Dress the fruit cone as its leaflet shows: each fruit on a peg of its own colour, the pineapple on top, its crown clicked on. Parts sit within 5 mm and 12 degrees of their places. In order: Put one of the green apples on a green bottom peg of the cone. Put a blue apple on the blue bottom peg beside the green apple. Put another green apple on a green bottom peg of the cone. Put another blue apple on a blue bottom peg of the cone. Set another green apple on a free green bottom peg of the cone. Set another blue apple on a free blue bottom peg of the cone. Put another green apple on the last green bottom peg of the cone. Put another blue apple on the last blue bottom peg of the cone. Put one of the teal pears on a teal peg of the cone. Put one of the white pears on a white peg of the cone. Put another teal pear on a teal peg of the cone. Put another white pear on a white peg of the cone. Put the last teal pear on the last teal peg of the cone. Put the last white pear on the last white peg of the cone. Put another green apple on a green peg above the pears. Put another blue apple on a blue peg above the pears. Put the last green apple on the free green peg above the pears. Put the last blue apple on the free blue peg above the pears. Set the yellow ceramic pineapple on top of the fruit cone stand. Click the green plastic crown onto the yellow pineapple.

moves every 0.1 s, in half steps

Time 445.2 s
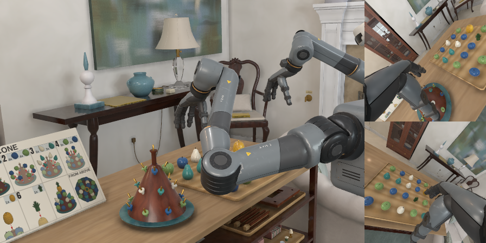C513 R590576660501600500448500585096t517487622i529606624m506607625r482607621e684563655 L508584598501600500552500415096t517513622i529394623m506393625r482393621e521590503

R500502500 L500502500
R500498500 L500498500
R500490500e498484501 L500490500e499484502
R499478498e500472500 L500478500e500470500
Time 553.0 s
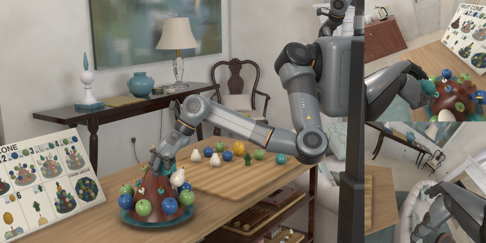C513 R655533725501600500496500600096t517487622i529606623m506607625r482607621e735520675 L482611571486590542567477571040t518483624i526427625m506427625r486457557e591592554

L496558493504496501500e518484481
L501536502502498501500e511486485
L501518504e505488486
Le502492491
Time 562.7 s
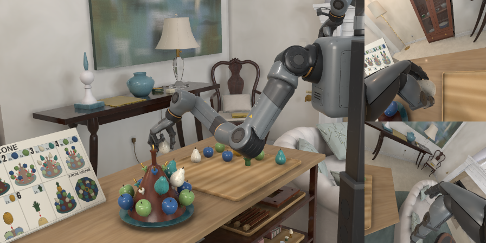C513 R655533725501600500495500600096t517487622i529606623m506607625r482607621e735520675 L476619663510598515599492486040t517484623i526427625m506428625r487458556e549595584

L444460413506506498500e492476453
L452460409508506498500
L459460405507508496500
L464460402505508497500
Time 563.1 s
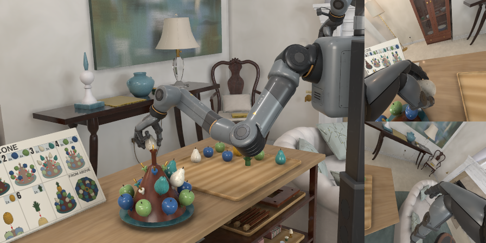C513 R655533725501600500495500600096t517487622i529606623m506607625r482607621e735520675 L465610643513597520598491480040t517484623i526427625m506428625r487458556e548590573

L468462401505506497500
L476462399507506496500
L482464397507506496500
L485464396505506497500
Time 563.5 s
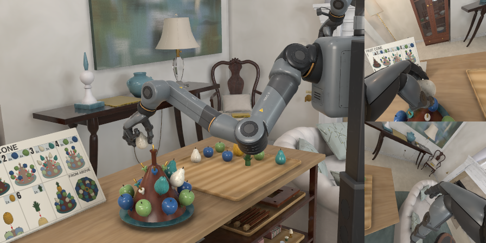C513 R655533725501600500495500600096t517487622i529606623m506607625r482607621e735520675 L460601621517596524596489475040t517484623i526427625m506428625r487458556e550585564

L490462397505508497500
L494464396505508497500
L493468394507506496500
L493478392507508496500
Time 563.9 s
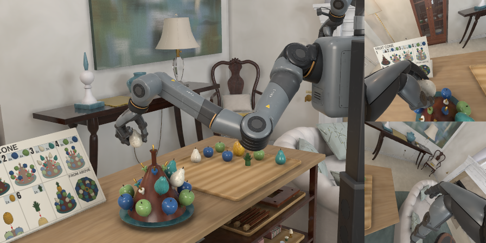C513 R655533725501600500495500600096t517487622i529606623m506607625r482607621e735520675 L458593598521594528594488469040t517484623i526427625m506428625r487458556e551580557

L493494394509510496500
L495526402509510496500
L497558416509510496500
L499586442509510496500
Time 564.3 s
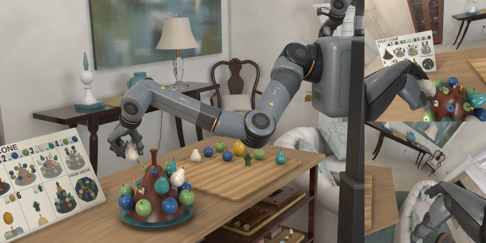C513 R655533724501600500495500600096t517487622i529606623m506607625r482607621e735520675 L457601578527591533591488461040t517484623i526427625m506428625r487458556e552577553

L500598469509508496500
L501584487505506497500
L501558498501504498500
L500532500500502500500t502483498m500510497r500499500
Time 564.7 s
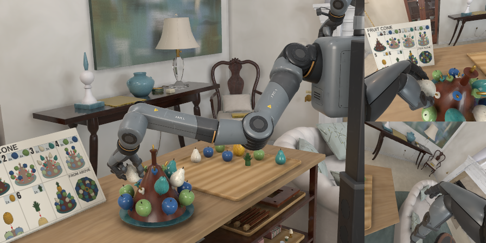C513 R655533725501600500495500600096t517487622i529606623m506607625r482607621e735520675 L457617575531588536589487456040t517484623i526427625m506428625r487458556e551579556

L502514499
hold
L500502500
hold
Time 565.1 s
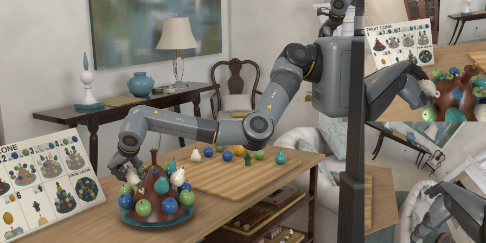C513 R655533724501600500496500600096t517487622i529606623m506607625r482607621e735520675 L458617575530588535589487456040t517484624i526427625m506428625r486457556e551580556

hold
L506514507
L510528514501500498500
L510532514
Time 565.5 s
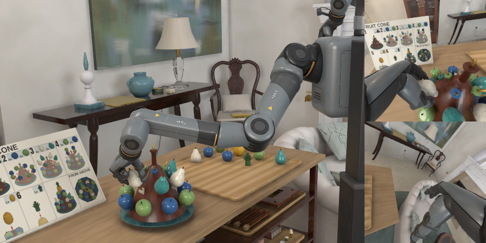C513 R655533724501600500496500600096t517487622i529606623m506607625r482607621e735520675 L459621577531588536589486456040t517484624i526427625m506428625r486457556e552581557

L509528512
L509526510
L508524508
hold
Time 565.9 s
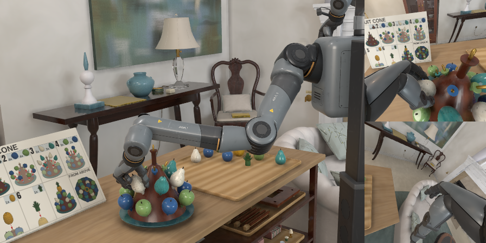C513 R655533725501600500495500600096t517487622i529606623m506607625r482607621e735520675 L461626579531588536589486456040t517484624i526427625m506428625r486457556e554584558

L501504502
hold
L500502500
Lt501487498i500506499m500507498
L500502500501502502500t500496500i500502500m500502500
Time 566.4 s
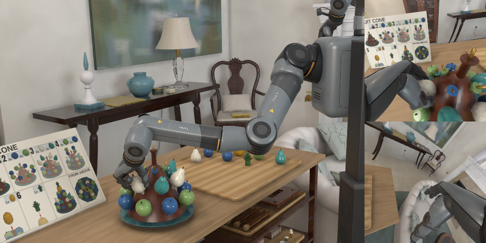C513 R655533725501600500495500600096t517487622i529606623m506607625r482607621e735520675 L461626579531588536589487456040t517485624i526427625m506428625r486457556e554584558

Lt500501500i500499500m500499500
L499502498501502502500t500501500i500499500m500499500
L499500498502504501500t500501500i500498500m500498500
Lt500502500i500498500m500498500
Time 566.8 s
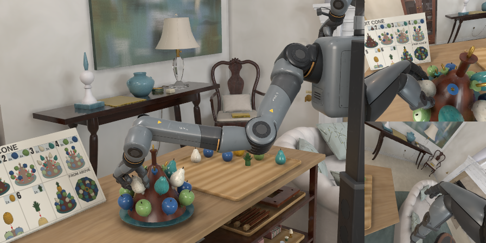C513 R655533725501600500495500600096t517487622i529606623m506607625r482607621e735520675 L461626579531588536588488453045t517487624i526425625m506426625r486457556e554584558

L500498500500502500500t500505500i501494500m500493500r500501502
L497492497t500508500i501489500m500488500r500501505
L494486493t500505500i501491500r500501505
L491476490499496498500m500495499r500501505
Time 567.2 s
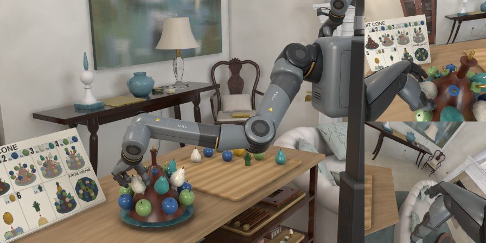C513 R655533725501600500496500600096t517487622i529606623m506607625r482607621e735520675 L460623578531588536588488453062t517493624i527415625m506414625r487458561e553583558

L490464486r500501505
L490436486498502501500t500499500r500501504
L491410490499510504500r500501503
L498398499500518506500
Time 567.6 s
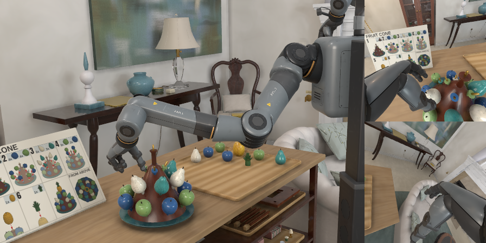C513 R655533724501600500496500600096t517487622i529606623m506607625r482607621e735520675 L457607576531589534586489450062t517493624i527414625m506414624r487460566e550577555

L509398510500522506500
L529420538498526509500
L548450564498528509500
L560484581500524508500
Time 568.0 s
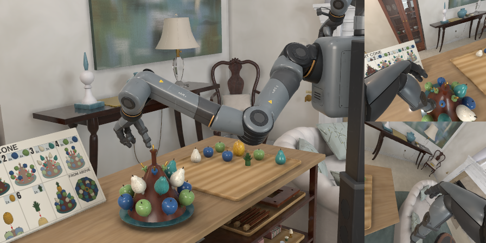C513 R655533724501600500495500600096t517487622i529606623m506607625r482607621e735520675 L465592585531591527575494435061t517492624i527414625m506414624r487460566e550574552

L564510589502522506500
L565522591502522506500
L564522589500522506500
L564522589500520506500
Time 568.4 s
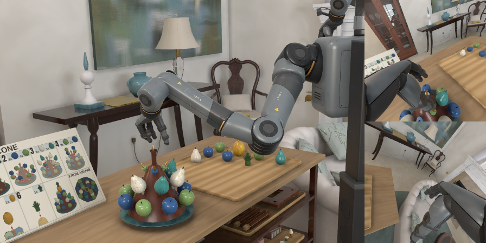C513 R655533725501600500496500600096t517487622i529606623m506607625r482607621e735520675 L479595605530593521564497423061t517492624i527414625m506414624r487460566e558583554

L567522590502520506500
L566522588502520506500
L566520588502522506500
L568520586500522506500
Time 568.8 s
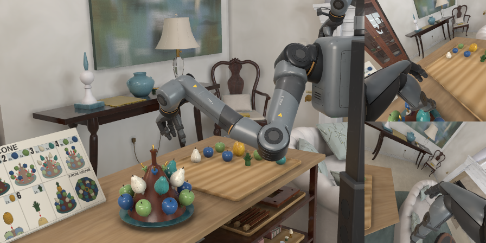C513 R655533725501600500496500600096t517487622i529606623m506607625r482607621e735520675 L494600624528594517551500414061t517492624i527414625m506414624r487460566e564589557

L570522585500520506500
L572522585500520506500
L573520582500522506500
L575520580502522508500
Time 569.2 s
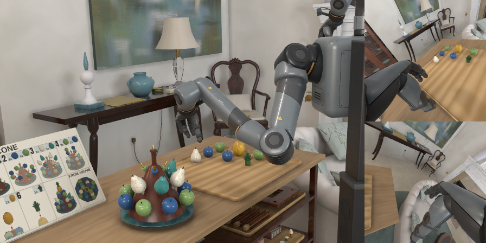C513 R655533725501600500496500600096t517487622i529606623m506607625r482607621e735520675 L510604642525596512537502407061t517492624i527414625m506414624r487460566e568593560

L576522577502520508500
L578522577500520506500
L579520574500520506500
L581520574500522506500
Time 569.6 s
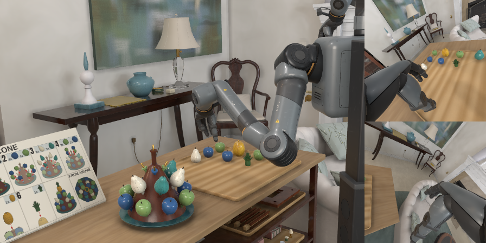C513 R655533725501600500496500600096t517487622i529606623m506607625r482607621e735520675 L528608658522597508521504402061t517492624i527414625m506414624r487460566e570596564

L583522571500522506500
L584522569500520508500e499514529
L586520569500520508500
L589520566502520506500
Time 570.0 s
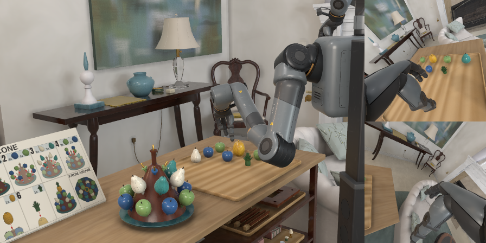C513 R655533725501600500496500600096t517487622i529606623m506607625r482607621e735520675 L547613673517598505505504400061t517492624i527414625m506414624r487460566e569599570

L589522564502522506500
L589520564500522506500
L590520561500520506500
L592522559500520506500e498518554
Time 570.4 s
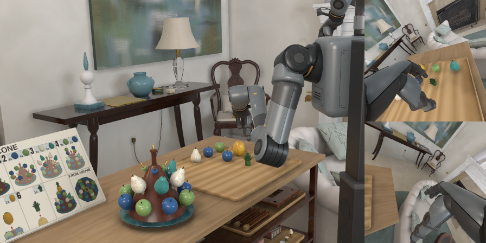C513 R655533725501600500496500600096t517487622i529606623m506607625r482607621e735520675 L567617687512599502489503401061t517492624i527414625m506414624r487460566e567602578

L592522559500520506500
L592520561502520506500
L592520561502520508500
L592522559500520506500
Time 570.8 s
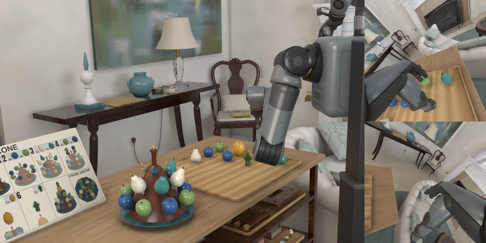C513 R655533725501600500496500600096t517487622i529606623m506607625r482607621e735520675 L588621700507600500473502404061t517492624i527414625m506414624r487460566e568605592

L587526558500522506500
L578546552500524508500
L564564541502524508500
L537566523501518504500
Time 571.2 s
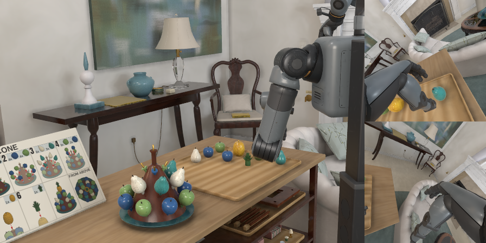C513 R656533725501600500496500600096t517487622i529606623m506607625r482607621e735520675 L604632710501600499457500410061t517492624i527414625m506414624r487460566e569606605

L513554509501512502500
L502532501501506502500
L499514498
L499506498
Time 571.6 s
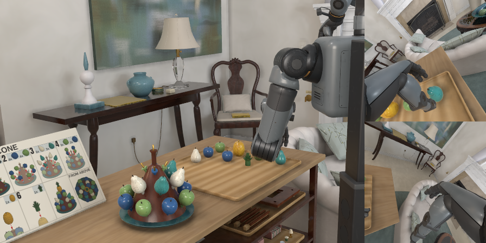C513 R655533724501600500495500600096t517487622i529606623m506607625r482607621e735520675 L604637710500600499453499412061t517492624i527414625m506414624r487460566e569606606

hold
L500502500
hold
L498506501t500499500i500501500m500503500
L499526502t500497500i500504500m500505500
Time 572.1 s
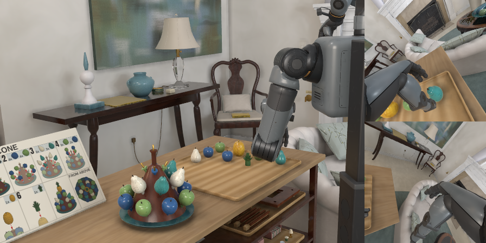C513 R655533725501600500495500600096t517487622i529606623m506607625r482607621e735520675 L604638710500600499453499412061t517492624i527414625m506415624r487460566e569606606

L501550504m500505500e509502494
L501560502t500496500i500504500m500505500e511502493
L499556502i500504500m500505500e507502494
L498540501t500496500i500505500m500505500e503502497
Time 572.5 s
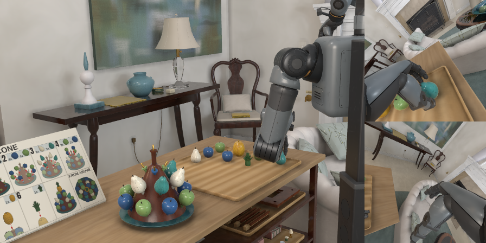C513 R655533725501600500495500600096t517487622i529606623m506607625r482607621e735520675 L604649711500600499453499412051t517488624i527419625m506422625r487460566e570607605

L500524500i500505500m500505500e501502498
L502512499t500496500i499506500m500505500e501500498
Lt500496500i499506500m500505500
Lt500500499i499506500m500501500
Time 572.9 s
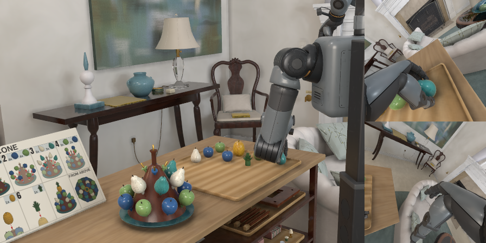C513 R655533725501600500495500600096t517487622i529606623m506607625r482607621e735520675 L604652711500600499453499412042t517486624i526426625m506427625r487460566e571607605

Lt500498499i500502499m500501499
Lt500490499i500503499m500503499r500500499
Lt501483498i500506498m500506498r500500497
Lt501483498i499507499m500507498
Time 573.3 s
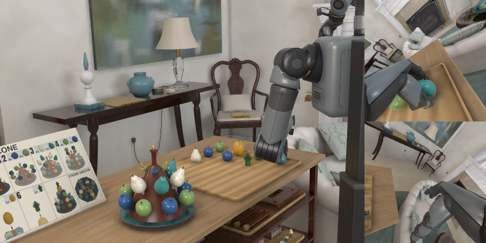C513 R655533725501600500495500600096t517487622i529606623m506607625r482607621e735520675 L605652711500600499453499412041t517485623i526427625m506427624r487460566e571607605

Lt501483498i499509499m500509498r500500497
L500498500r500500497
L500474500499500498500i499509498r500500497
L496448499499498498500t502484497r500500497
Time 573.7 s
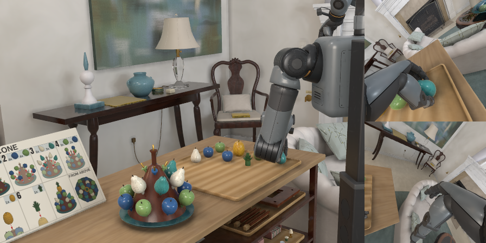C513 R655533725501600500496500600096t517487622i529606623m506607625r482607621e735520675 L605651710500600499453499412040t516484624i526427625m506428624r487460562e571607605

L476434494499492496500
L451436486497488495500t502483497r500499497
L424456477494486493500
L404478473494486493500
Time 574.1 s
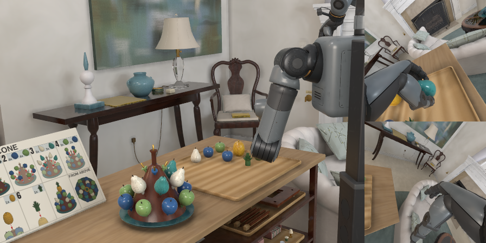C513 R656533725501600500496500600096t517487622i529606623m506607625r482607621e735520675 L594637708504600497461499408039t517484624i526427625m506428624r487459558e566605602

L395488471495488495500r500499499e471490468
L395490470497488495500
L395490470497486495500
L395488470495486495500
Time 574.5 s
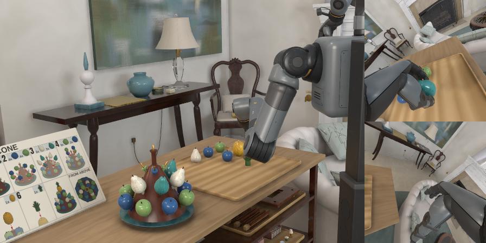C513 R655533725501600500495500600096t517487622i529606623m506607625r482607621e735520675 L571634702509599495470498405039t517484624i526427625m506428624r487458557e560603595

L395488470495486495500
L397490469495486495500
L396490467494486493500
L398490465494486493500e477486490
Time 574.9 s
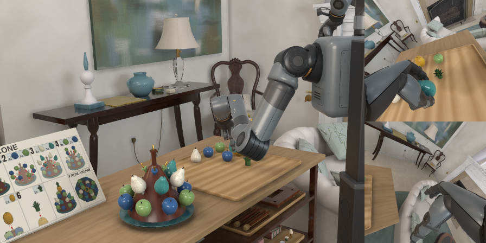C513 R655533725501600500495500600096t517487622i529606623m506607625r482607621e735520675 L548631695514599492480495402039t517484624i526427625m506428624r487458557e554599591

L399488462495486495500e481486490
L402490457495486495500
L402490451495486495500
L403488447495486495500
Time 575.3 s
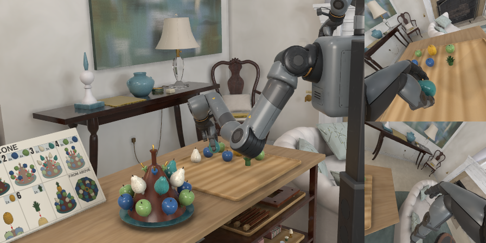C513 R655533725501600500496500600096t517487622i529606623m506607625r482607621e735520675 L526628686520598490491492401039t517484624i526427625m506428624r487458557e549596588

L407488444497486495500
L410488441497486495500
L413490436495486495500
L416488433495486495500
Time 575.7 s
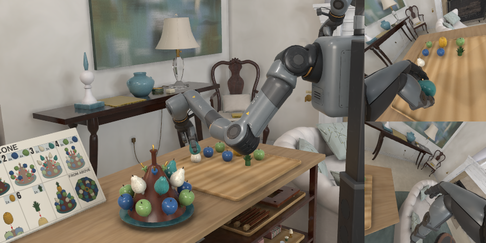C513 R655533725501600500495500600096t517487622i529606623m506607625r482607621e735520675 L506625673525596490501489401039t517484624i526427625m506428624r487458557e545591585

L419488428494486493500
L423488425494486493500
L426490422495486495500
L429490419495486495500
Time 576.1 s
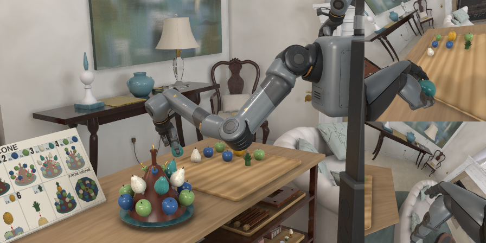C513 R655533725501600500495500600096t517487622i529606623m506607625r482607621e735520675 L489622657531594489511485402039t517484624i526427625m506428624r487458557e540587581

L433488416495486495500
L436488413495486495500
L438490411495486495500
L439490410495486495500
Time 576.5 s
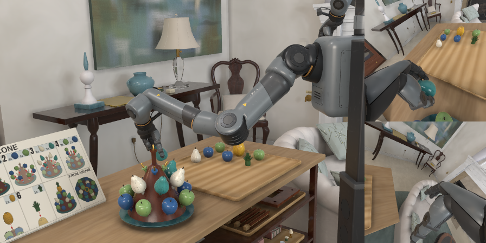C513 R655533725501600500495500600096t517487622i529606623m506607625r482607621e735520675 L474619638536593489521481404039t517484624i526427625m506428624r487458557e536581578

L439490410495486495500
L439490410495488495500
L439488410495488495500
L439488410495486495500
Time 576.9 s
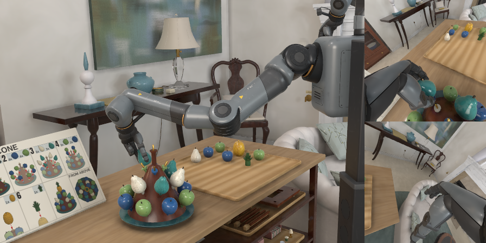C513 R655533725501600500495500600096t517487622i529606623m506607625r482607621e735520675 L461617618541591490529476407039t517484624i526427625m506428624r487458557e530572577

L443490418495486495500
L447492425495488495500
L463502439495490497500
L483514459496492499500
